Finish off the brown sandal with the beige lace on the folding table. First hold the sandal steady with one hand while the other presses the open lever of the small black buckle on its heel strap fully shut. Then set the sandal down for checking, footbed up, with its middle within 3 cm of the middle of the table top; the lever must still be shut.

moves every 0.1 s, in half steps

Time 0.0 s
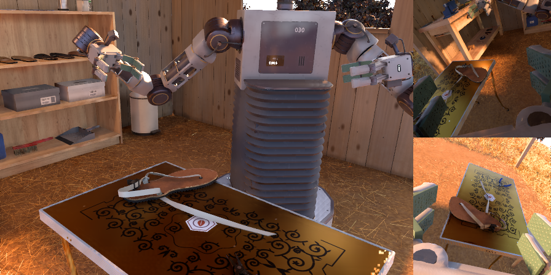C520 R441549519566535433431492428112e452582627 L596542487404523517519508598112e691572558

R502496501 L502498501
Le508490499
Le521476498
L503496502e530466500
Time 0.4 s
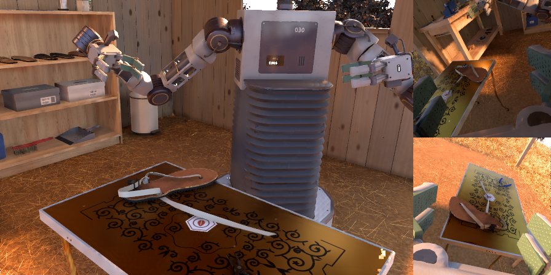C520 R441549519566535433431493428112e451582627 L595542487404523517519508598112e693570558

Le533462500
Le530460500
Le527462500
Le526460499
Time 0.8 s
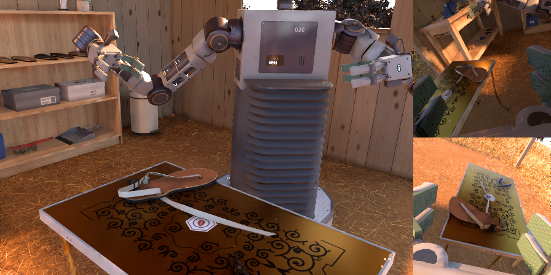C520 R441548519566535433431493428112e452582627 L595542487404523517519508598112e699562558

Le524460498
Le521462498
Le518462499
Le515462496
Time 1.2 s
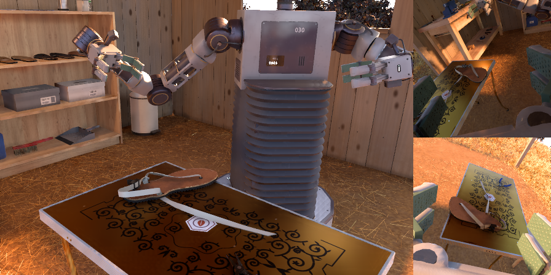C520 R441548519566535433431493428112e451582627 L595542487404523517519508598112e704554559

Le516462499
Le514464498
Le513466500
Le511464498
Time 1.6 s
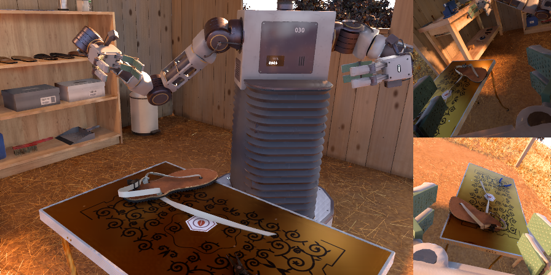C520 R441549519566535433431493428112e451582627 L595542487404523517519508598112e707546559

Le508464496
Le510464500
Le507466498
Le505464496
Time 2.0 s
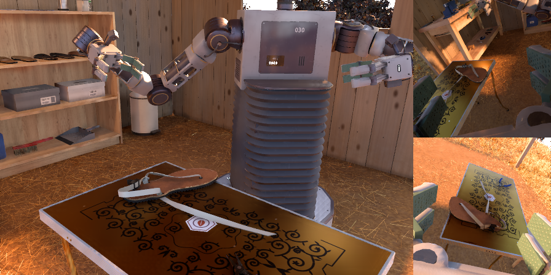C520 R441549519566535433431493428112e451582627 L595542487404523517519508598112e709538558

Le506468499
L503496502e504468498
Le502466497
Le501464496
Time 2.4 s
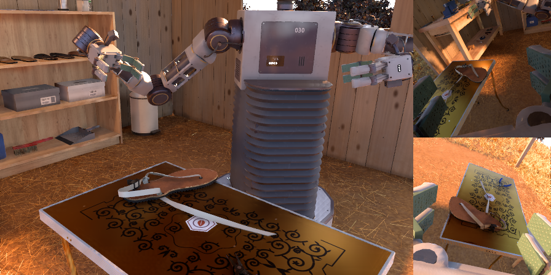C520 R441549519566535433431493428112e451582627 L595542487404523517519508598112e711531558

L502498501500500500460e501470498
R521514486494496508500 L482516504490496497460e500496500
R546540465486492519500 L453540510475490494460e497530500
R563554450480488527500 L432558514464488491460e489552494
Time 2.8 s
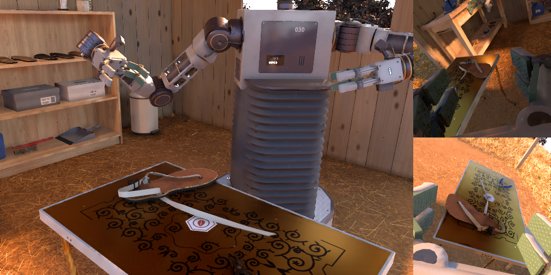C520 R447554514565537434435482426112e453583626 L589547488404528510515518597072e711530558

R560552450480488530500 L429558512463486490469e488550493
R554548451483488532500 L429556512463486490500e486532489
R548544453486488535500 L429556512462486491500
R542538457489488534500 L433556513463486490500
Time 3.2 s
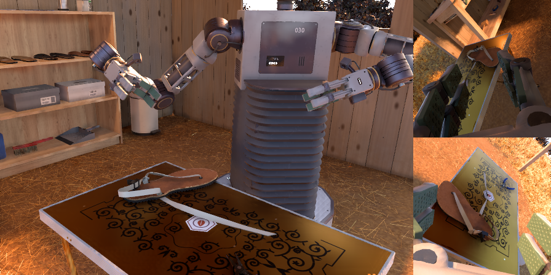C520 R457565504562544435449460424112e454586624 L574560490407535493509543590052e708537556

R538536459489490534500 L436554512466488489500e479478472
R530532463493490532500 L444546511469490492500e477462468
R524526468496490529500 L452538507473490492500e475454466
R519520474495492526500 L461532508478490493500
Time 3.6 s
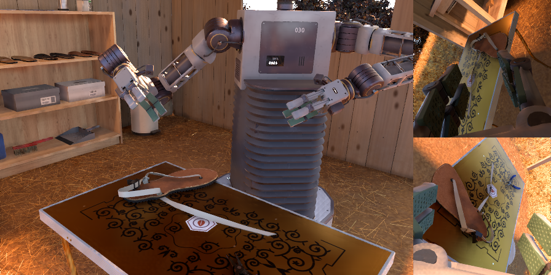C520 R463572496556554437465447423112e451583621 L563570492410537478505560580052e703531550

R516514482497494520500 L470520507484494495500
R510506487499496514500 L481512506488496496500
R506504492499498512500 L484508508492500497500
R506504492499498512500 L484508508492500497500e455414474
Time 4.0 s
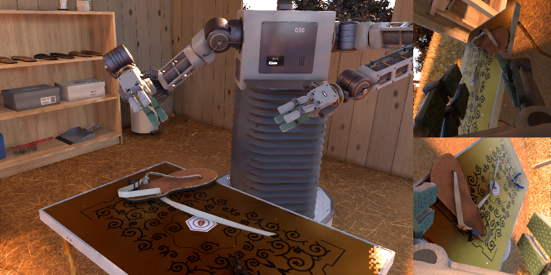C520 R465575493551559438473443423112e449581620 L558573493411537474505566575052e697517545

R508504493500498510500 L489510504492496497500e442402474
R506502492500496510500 L490508500491494496500e441404478
R507504490499496512500 L489512502491496496500e437426480
R509508484500494517500 L479518504488496496500
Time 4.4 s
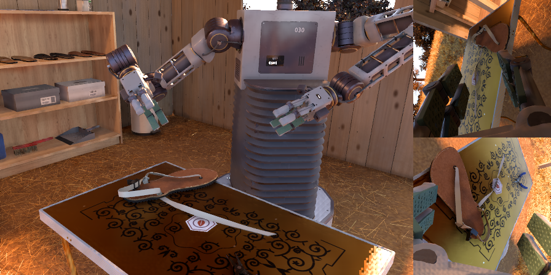C520 R466576491548563440480441422112e447579618 L555576493413537469505570571052e686500540

R510512480502492524500 L471522506484494495500
R510514477503490530500 L465528506482492494500
R509514474503490532500 L461532506480492493500
R509512474505488534500 L460532507479492492500e386474479
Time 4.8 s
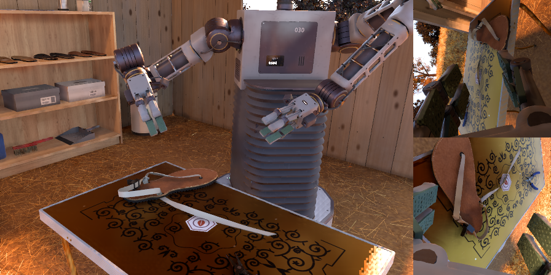C520 R468580486538574445499440420112e441572613 L547583494416536459505579561052e665488535

R508512473506488535500 L458534509477492490500e385484484
R506510475506488535500 L457532508476492492500e392498487
R505510476506488535500 L456534509476492492500
R503506480506490532500 L458532509478492493500
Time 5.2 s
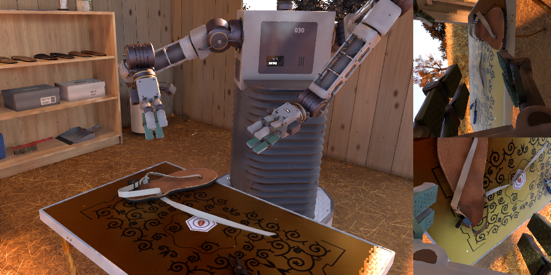C520 R469583480523585452521447418112e433559604 L538590495421534449507588547052e643487532

R499504484507490528500 L457532510479492492500
R500502487508492523500 L456534509479492492500e410530497
R500502490508492519500 L456532509478492493500e434548491
R500500490505494516500 L460528510479492494500e492582474
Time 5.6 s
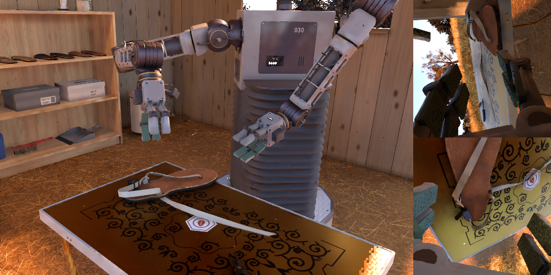C520 R468585477512590458534457416112e429544596 L529598497426529440510594533052e627494531

R500500493505496514500 L468524509484492495500e545610464
R500498497504496511500e498476479 L478518506486494495500e552608471
R497498498503496510500 L481518506488496496500e532588484
R498500499 L474522505486496495500e503580492
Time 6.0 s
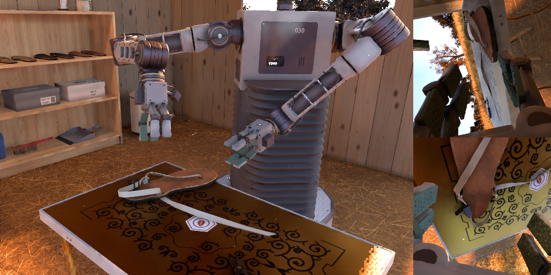C520 R468586475505592461540462416112e428537592 L523603498430526434512596525052e634514526

R500496500500500503500 L465524506482494494500e480576497
L461528508480492493500e468578503
R502496504 L463530510480492493500e464580508
L475516506485494496500e477554508
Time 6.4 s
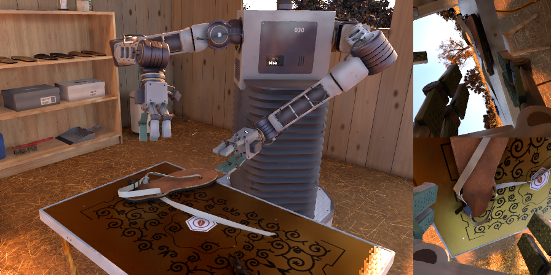C520 R468585475505592461540462416112e428538591 L515609499435520427516598512052e629530526

hold
L499498502
L502498501
R500498503500500500460 L500498500500500500488
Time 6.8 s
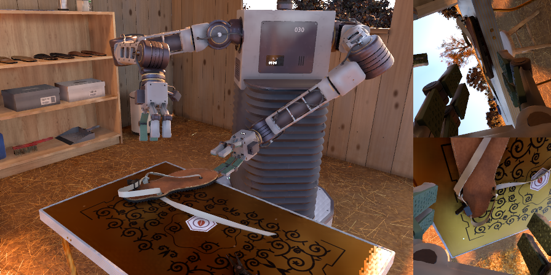C520 R468586475505592461540462416112e428537591 L515610499435519426516598511052e627533527

R491502496502496507460e508532486 L490502490e503522502
R481508488506494515460e516550472 L475510476502502501479e508550506
R478512483510492520460e520554463 L468516469e508564509
R476512482510490523471e520544460 L470514470e503558512
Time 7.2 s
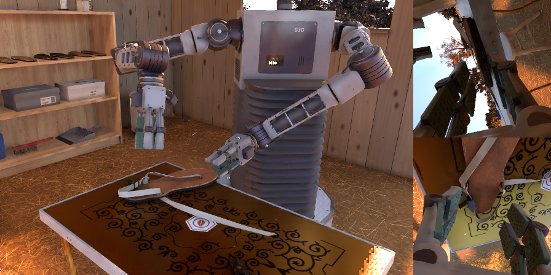C520 R464588472497594466547471417058e430544587 L509613494435520427516598512030e629540528

R473514482510490523500 L477510478e499548512
R473512482510490523500 L483502482500500500478e498534509
R474512481510490523500 L491498488e502524507
R476514482510490523500 L495500496e505522506
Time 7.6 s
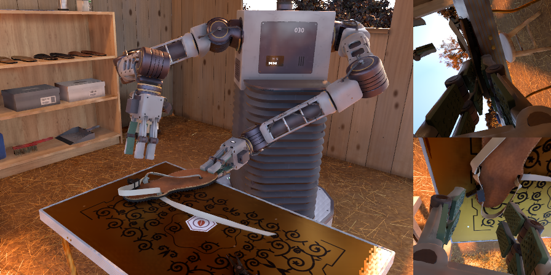C520 R458592468484595473557486419056e434551579 L506614490435520427516598512010e629548529

R474512481512490521500 Le504516505
R473512482512490521500
R481508488510492517500 L502496501500500500497
R492502497
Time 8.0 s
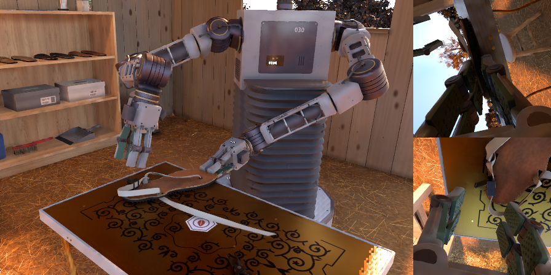C520 R454595465474594479564500423056e438553572 L506614490435520427516598512010e630550530

R500498500
hold
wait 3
R500494503
R502492504 L503494502
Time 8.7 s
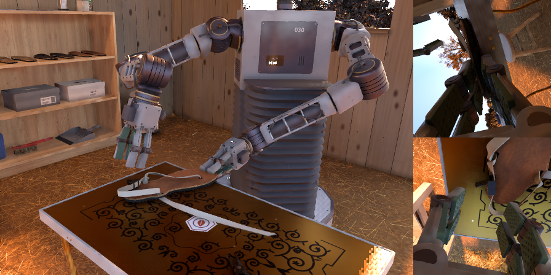C520 R454595465473594478563500423056e438554572 L506614490435520427516598512010e630550530

hold
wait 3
R502496501
R500508500500504500500
R495532496500508500500
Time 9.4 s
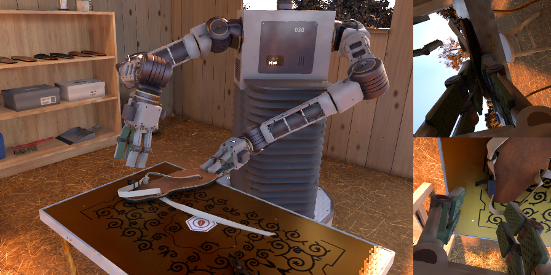C520 R454595465473594479563500422056e438554572 L506614490435520427517598512010e630549530

R494548495500508500500
R494544495
R497538498497502500500
R497532498
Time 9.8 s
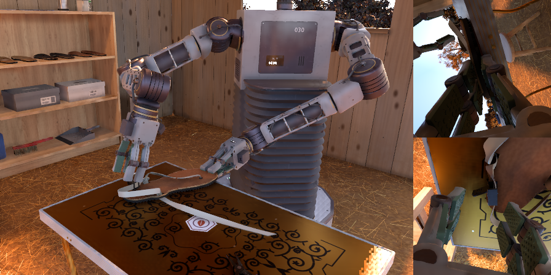C520 R452605463473594479560500420056e440557572 L506614490435520427517598512010e630549530

R498522499500500500484
hold
R503496500500494500500
R502494497499482502500
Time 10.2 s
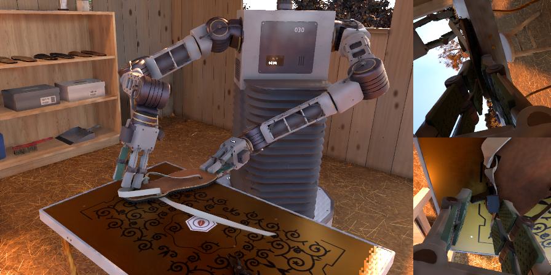C520 R452608463473594479561500421040e440558572 L506614490435520427517598512010e630549530

R502496494499474502491
R505496494500468500490
R508496493500470500490
R510496493500474500500
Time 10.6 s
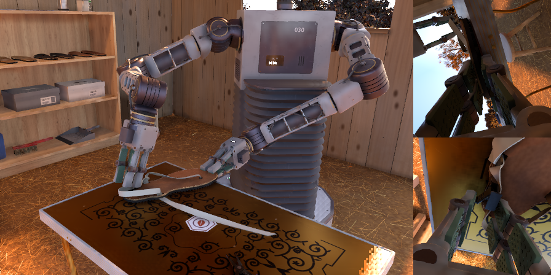C520 R453608461478594474576500435023e439557573 L506614490435520427517598512010e630549530

R510496493500482500490
R505496496500492500490
hold
hold
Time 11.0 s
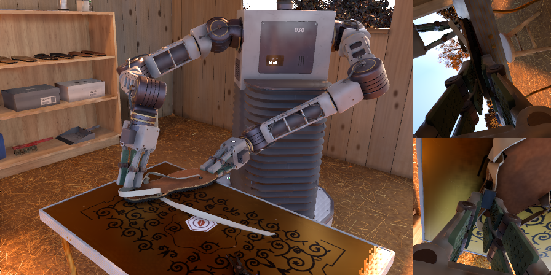C520 R454608460480594472581500441014e439557573 L506614490435520427517598512010e630549530

hold
hold
R502496501500500500522
hold
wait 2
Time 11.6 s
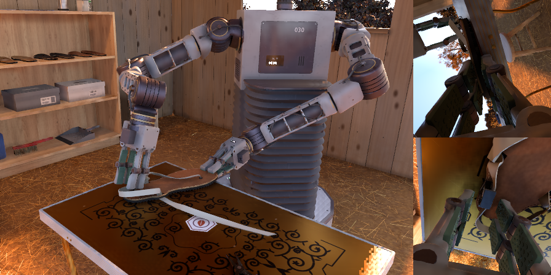C520 R454608460480594473581500441036e439557573 L506614490435520427517598512010e630549530

hold
hold
R504480505
R509454512
R518440516499502502540 L502496501499500502540
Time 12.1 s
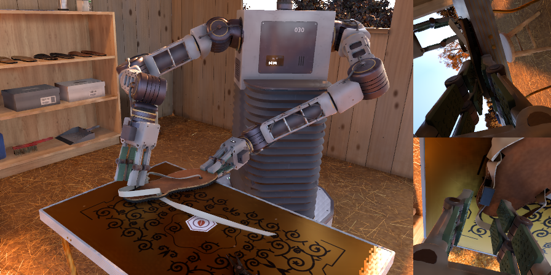C520 R455605461480594472581500441036e438555573 L506614490435520427517598512010e630549530

R530446523499508502540 L502496501499500502540
R545464526500514500540 L502496501499500502540
R560478533500522500540
R572490537500526500540 L505496506
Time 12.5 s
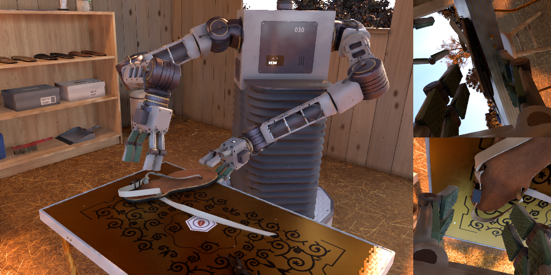C520 R463597466477594474575500434081e438555573 L506614490435519427516598512052e630550530

R577496540500528500531e517522480 L510492513e514508501
R577498540501530498500 L520488523e529516502
R579498541501530498500 L528484533e544524505
R565498534500522500500 L534482541e551530508
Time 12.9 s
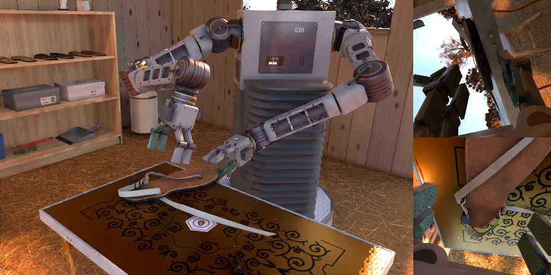C520 R479597474473594479559499419112e442560570 L510612494435520427516598512051e636552530

R534498518 L536480542e550524507
L528486533e532512504
Le514502501
hold
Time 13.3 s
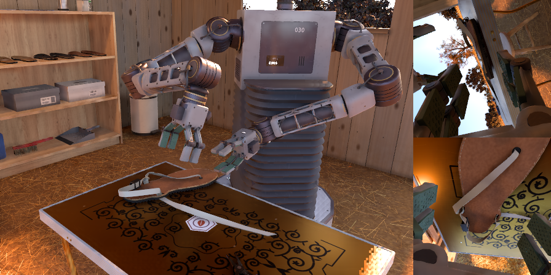C520 R483597476471594480556500417112e444561568 L515609501435520427516598512051e643555531

L502498501
R502496501500502500500
hold
R502496501500500500500
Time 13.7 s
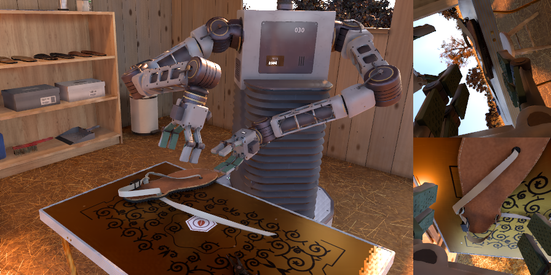C520 R483597476471594481555500416112e444562568 L515609501435519427516598512051e643555531

R500512500500498500500
R495540496500496500500
R492562494
R492568491500496500500
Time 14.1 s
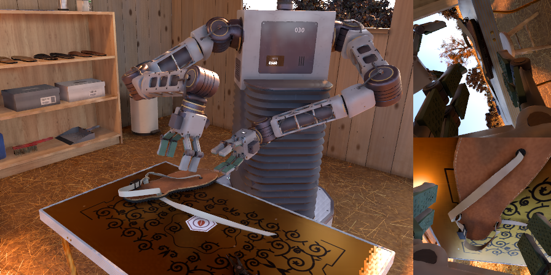C520 R482604475472594481557500417112e444563570 L515610501435519427516598512051e643555531

R493558492500496500500
R495544496
R497528498500500500491 L502496501
R500516500
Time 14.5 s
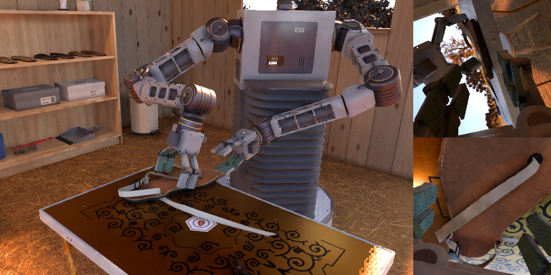C520 R481615474472594481558500418110e445566571 L515609501435519427516598512051e643555531

R500506500500500500489
R500500503
R500498503
R500496503
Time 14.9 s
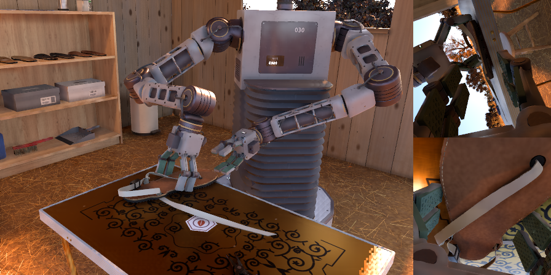C520 R481616474472594481558500418101e445566571 L515609500435519427516598512051e643555531

hold
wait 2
R502496501
R502494501
R502490501
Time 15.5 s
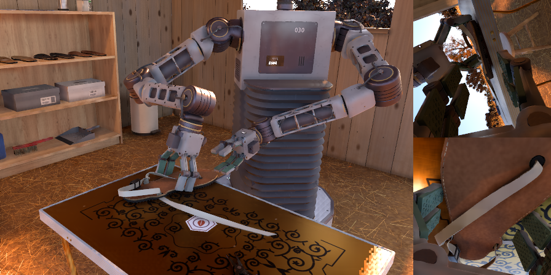C520 R481615474472594481558500418101e445566571 L515609501435519427516598512051e643555531

R502488501
R502490501497500500497
R500494503497500500496
R500494503500500500508
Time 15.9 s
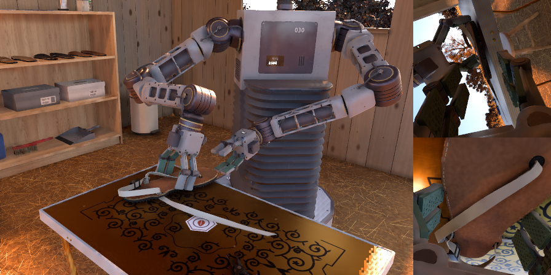C520 R481615474472594480558500418099e445566571 L515609501435519427516598512051e643555531

R502494501500500500490
hold
hold
R502496501500500500505
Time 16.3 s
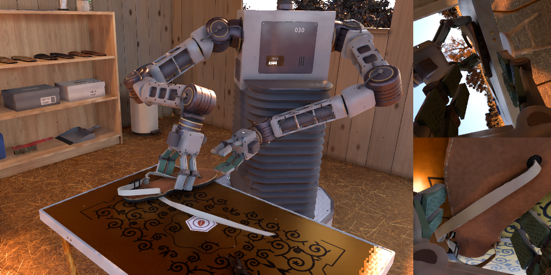C520 R481615474472594480558500418095e445566571 L515609500435519427516598512051e643555531

hold
hold
R500496503500500500496
hold
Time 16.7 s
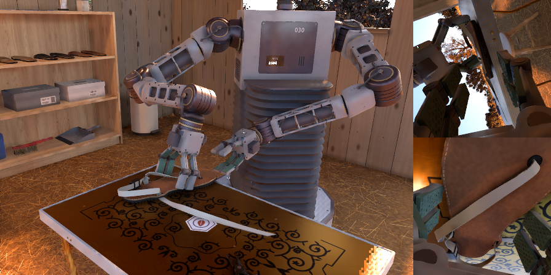C520 R481614474472594480558500418101e445566571 L515609500435519427516598512051e643555531

hold
R502500501
R502502501500500500495
hold
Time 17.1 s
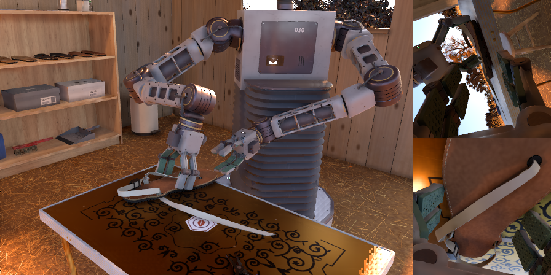C520 R481614474472594480558500418100e445566571 L515609501435519427516598512051e643555531

R502504501
hold
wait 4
R502502501
R502498501
